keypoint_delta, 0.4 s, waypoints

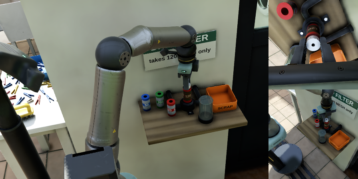R 108 830 1013, -1 100 0, 29 0 96, 26. Camera 952, -8 63 77, 99 13 0

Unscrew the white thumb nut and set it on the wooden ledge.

R500500500524500527476500473
